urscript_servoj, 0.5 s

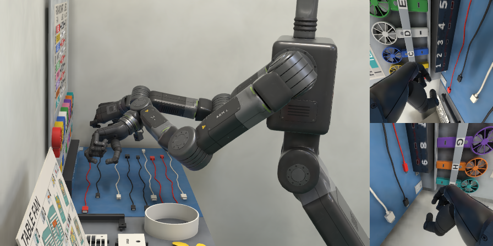R joints 45 15 -28 62 -5 -50 -22, 704 -289 95, 39 -66 -64, 85 52 -1, 14, tips 17 27 107, 18 67 108, 6 44 75, -10 40 66, -22 39 60. L joints 47 3 -54 73 -23 -108 26, 541 157 101, -14 76 -64, -98 -17 1, 11, tips 17 -28 106, 18 -66 108, 6 -43 75, -10 -40 66, -22 -39 59. Torso joints 340. Base. Camera -12 1591 601, 20 -95 -23, -97 -22 6
servoj([0.7896, 0.2641, -0.4889, 1.0888, -0.0894, -0.8664, -0.3859]) # right
rq_move(218) # right
set_thumb([0.017, 0.027, 0.107]) # right
set_index([0.018, 0.067, 0.108]) # right
set_middle([0.006, 0.044, 0.075]) # right
set_ring([-0.010, 0.040, 0.066]) # right
set_little([-0.022, 0.039, 0.060]) # right
servoj([0.8168, 0.0541, -0.9401, 1.2732, -0.3971, -1.8928, 0.4497]) # left
rq_move(225) # left
set_thumb([0.017, -0.028, 0.106]) # left
set_index([0.018, -0.066, 0.108]) # left
set_middle([0.006, -0.043, 0.075]) # left
set_ring([-0.010, -0.040, 0.066]) # left
set_little([-0.022, -0.039, 0.059]) # left
set_torso([0.340])
set_base([0.000, 0.000, 0.0000])

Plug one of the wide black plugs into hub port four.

servoj([0.8794, 0.1351, -0.4796, 0.6769, -0.3742, -0.6933, -0.0952]) # right
rq_move(219) # right
set_middle([0.006, 0.044, 0.074]) # right
set_little([-0.021, 0.039, 0.059]) # right
servoj([0.8749, -0.0569, -0.9820, 0.8536, -0.3235, -1.8213, 0.7246]) # left
rq_move(224) # left
set_little([-0.021, -0.039, 0.059]) # left
set_base([0.000, 0.000, -0.0006])
